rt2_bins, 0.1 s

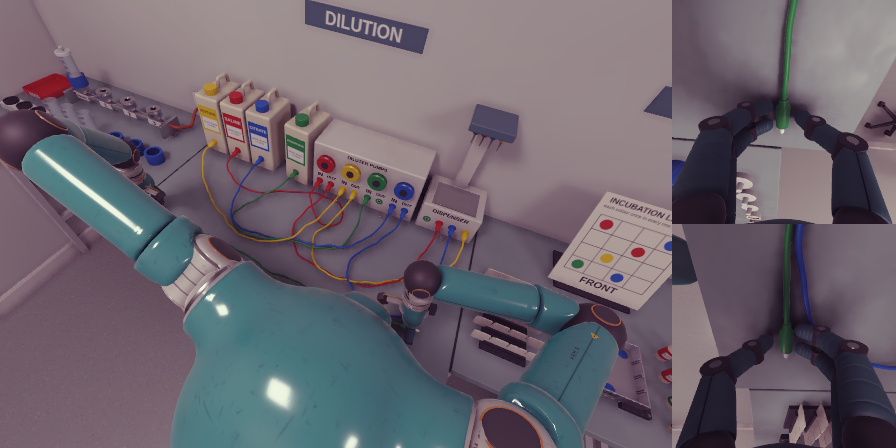R 288 -92 18, 8 -12 -99, 95 30 4, 23, tips 0 -20 146, 12 20 147, -12 20 147. L 187 718 19, 4 15 -99, -99 -14 -6, 24, tips 0 21 146, 12 -20 147, -12 -20 146. Base. Camera -114 -54 784, 58 28 -76, 52 -85 8

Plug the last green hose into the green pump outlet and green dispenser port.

0 128 128 129 128 128 128 207 128 128 128 128 128 128 128 128 128 128 128 128 128 128 128 207 128 128 128 128 128 128 128 128 128 128 128 128
